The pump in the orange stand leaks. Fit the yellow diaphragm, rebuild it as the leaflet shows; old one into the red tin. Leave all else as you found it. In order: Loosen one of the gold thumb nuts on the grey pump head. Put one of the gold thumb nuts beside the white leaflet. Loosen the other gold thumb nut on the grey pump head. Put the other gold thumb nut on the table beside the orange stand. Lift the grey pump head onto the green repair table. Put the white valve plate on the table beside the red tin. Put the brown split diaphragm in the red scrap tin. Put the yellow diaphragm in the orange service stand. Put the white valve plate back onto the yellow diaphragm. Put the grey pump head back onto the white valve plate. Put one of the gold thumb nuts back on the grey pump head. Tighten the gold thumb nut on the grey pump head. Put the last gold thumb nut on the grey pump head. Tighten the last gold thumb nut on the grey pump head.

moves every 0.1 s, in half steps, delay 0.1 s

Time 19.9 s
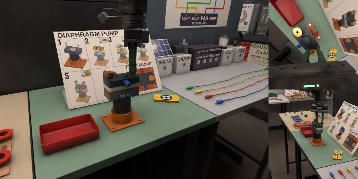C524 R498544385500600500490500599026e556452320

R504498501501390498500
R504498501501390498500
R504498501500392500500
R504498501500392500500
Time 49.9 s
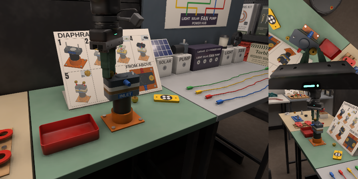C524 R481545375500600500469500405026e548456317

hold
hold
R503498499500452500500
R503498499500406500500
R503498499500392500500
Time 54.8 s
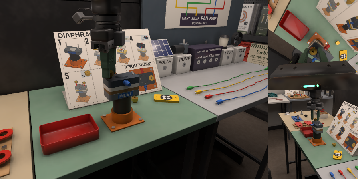C524 R481544375500600500535500594036e548456317

R503500499500610500500
R503498499500608500500
R501498498500608500500
R500498500500608500500
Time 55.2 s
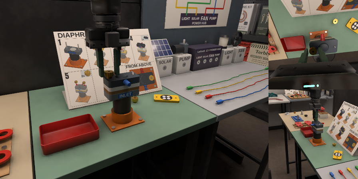C524 R481544375500600500593500537036e548456317

R502500501500610500500
R503500499500610500500
R503498499500608500500
R501498498500608500500
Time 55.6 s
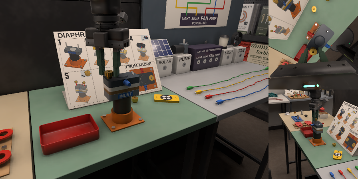C524 R481544375500600500590500456036e548456318

R501498498502610501500
R503498499502610501500
R503498499500608500500
R503500499500608500500
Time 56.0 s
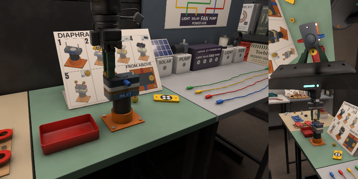C524 R481544375500600500528500404036e548456317

R501500498500602500500
R501498498502562501500
R503498499502522501500
R503498499
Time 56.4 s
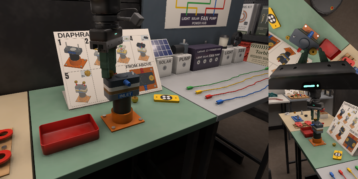C524 R481544375500600500470500405036e548456317

R502500501500498500464
hold
hold
hold
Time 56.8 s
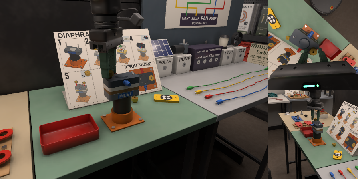C524 R481544375500600500470500405035e548456317

R503498499
hold
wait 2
R503498499500454500500
R503498499500408500500
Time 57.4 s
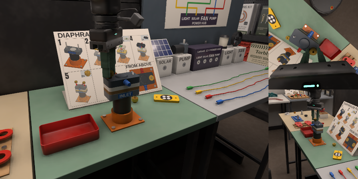C524 R481544375500600500474500403026e548456317

R503498499500394500500
R503498499500392500500
R503498499500390500500
R503498499500390500500
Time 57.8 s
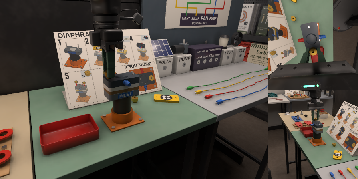C524 R481544375500600500553500415026e548456317

R503498499500392500500
R503498499500392500500
R503498499500390500500
R503498499500390500500
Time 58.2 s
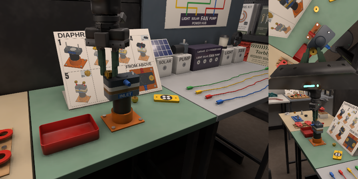C524 R481544375500600500600500492026e548456317

R503498499500392500500
R503498499500392500500
R503498499500390500500
R503498499500390500500
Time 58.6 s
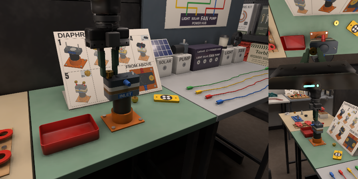C524 R481544375500600500580500561026e548456317

R503498499500392500500
R503498499500392500500
R503498499500390500500
R503498499500390500500
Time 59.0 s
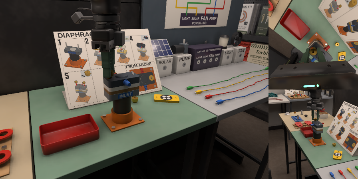C524 R481544375500600500509500600026e548456318

R503498499500390500500
R503498499500392500500
R503498499500392500500
R503498499500390500500
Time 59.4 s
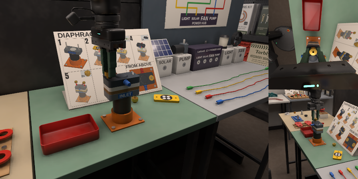C524 R481544375500600500432500573026e548456318

R503498499500390500500
R503498499500392500500
R503498499500392500500
R503498499500390500500
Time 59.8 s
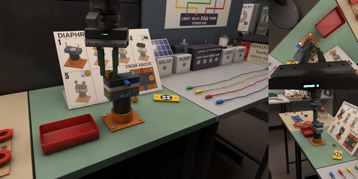C524 R481544375500600500401500489026e548456318

R503498499500390500500
R503498499500398500510
R503498499500438500500
R503498499500478500500
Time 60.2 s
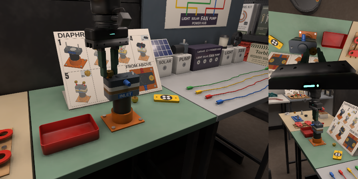C524 R481544375500600500429500430026e548456317

hold
hold
hold
R501498498500508500500
R501498498500546500500
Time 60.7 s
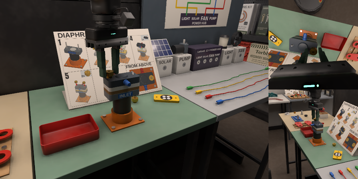C524 R481544375500600500431500428036e548456317

R503500499500588500500
R503500499500606500500
R503498499500610500500
R501498498502610501500
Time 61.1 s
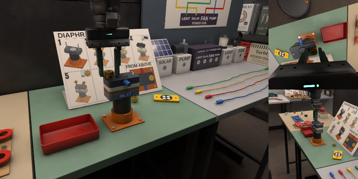C524 R481544375500600500403500474036e548456318

R500498500502608501500
R501498498500608500500
R503500499500610500500
R503500499500610500500
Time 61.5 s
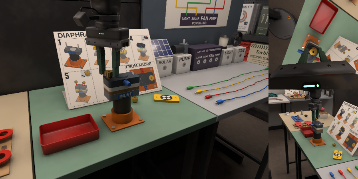C524 R481544375500600500416500554036e548456317

R503498499500608500500
R503498499500608500500
R503498499500608500500
R501498498500610500500
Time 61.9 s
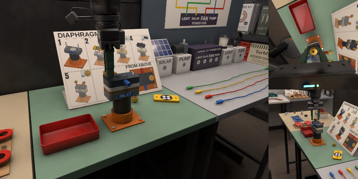C524 R481544375500600500484500599036e548456317

R501498498500610500500
R503500499500608500500
R502500501500608500500
R502500501500610500500
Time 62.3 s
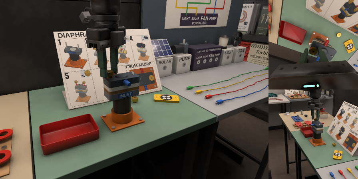C524 R481544375500600500562500579036e548456317

R501498498502610501500
R501498498502608501500
R503498499500608500500
R503500499499608502500
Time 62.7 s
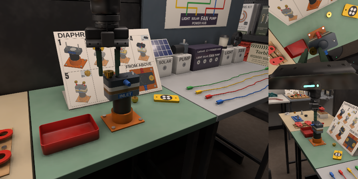C524 R481544375500600500600500497036e548456317

R503498499499610502500
R503498499500610500500
R501498498500608500500
R501500498500608500500
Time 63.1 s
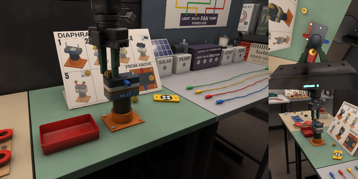C524 R481544375500600500572500430036e548456318

R503498499500608500500
R503498499500610500500
R501498498500602500500
R501500498500562500500
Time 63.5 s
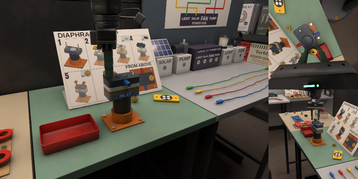C524 R481544375500600500497500400036e548456318

hold
R502498501502504501500
R502498501502500501464
hold
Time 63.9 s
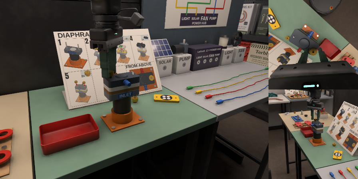C524 R481544375500600500469500405036e548456317

hold
hold
hold
hold
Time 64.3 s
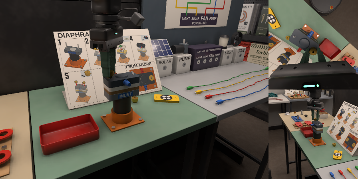C524 R481544375499600500470500405026e548456317

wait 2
R503498499500454500500
R503498499501408498500
R503498499501392498500
R503498499500392500500
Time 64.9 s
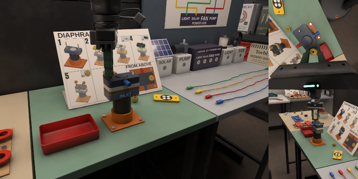C524 R481544375500600500514500401026e548456317

R503498499500392500500
R503498499500390500500
R503498499500390500500
R503498499500392500500
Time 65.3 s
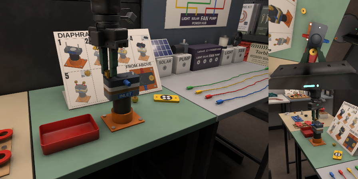C524 R481544375500600500583500444026e548456317

R503498499500392500500
R503498499500390500500
R503498499500390500500
R503498499500392500500
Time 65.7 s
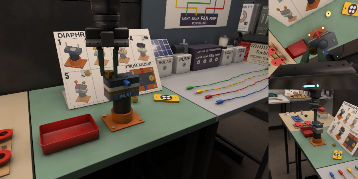C524 R481544375500600500597500524026e548456317

R503498499500392500500
R503498499500390500500
R503498499500390500500
R503498499500392500500
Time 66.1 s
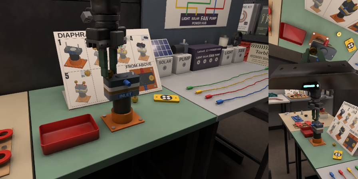C524 R481544375500600500548500588026e548456317

R503498499500392500500
R503498499500390500500
R503498499500390500500
R503498499500390500500
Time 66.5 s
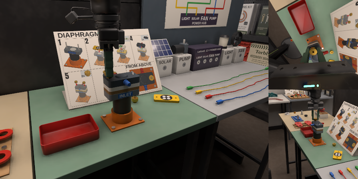C524 R481544375500600500467500594026e548456317

R503498499500392500500
R503498499500392500500
R503498499500390500500
R503498499500390500500
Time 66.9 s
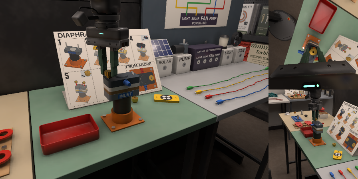C524 R481544375500600500408500539026e548456317

R503498499500392500500
R503498499500392500500
R503498499500390500500
R503498499500398500510
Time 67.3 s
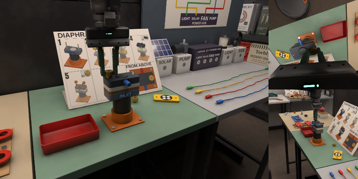C524 R481544375500600500409500459026e548456317

R503498499500438500500
R503498499500478500500
hold
R501500498500508500500
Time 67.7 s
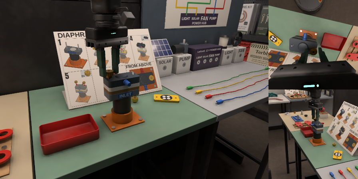C524 R481544375500600500432500427036e548456317

R501500498500548500500
R503498499500588500500
R503498499500604500500
R503498499500608500500
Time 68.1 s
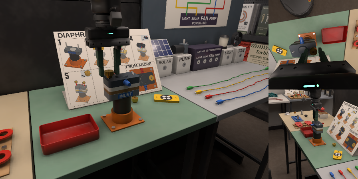C524 R481544375500600500407500464036e548456317

R501500498500610500500
R500500500500610500500
R501498498500608500500
R503498499500608500500
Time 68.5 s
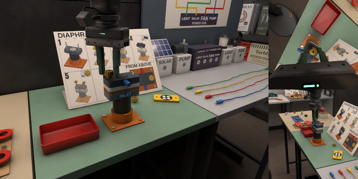C524 R481544375500600500411500545036e548456317

R503498499500608500500
R503500499500608500500
R503500499500610500500
R501498498500610500500
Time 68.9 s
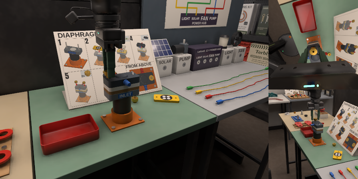C524 R481544375500600500473500596036e548456317

R501498498500608500500
R503498499500608500500
R502498501500608500500
R502498501500608500500
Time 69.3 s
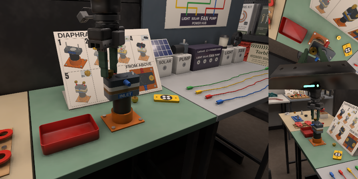C524 R481544375500600500553500585036e548456317

R501500498500610500500
R501500498500610500500
R503498499500608500500
R503498499500608500500
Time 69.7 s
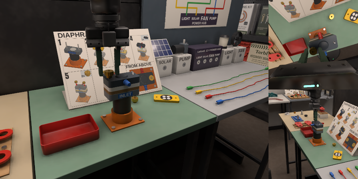C524 R481544375500600500598500518036e548456317

R503498499500608500500
R501500498500608500500
R501500498502610501500
R503498499502610501500
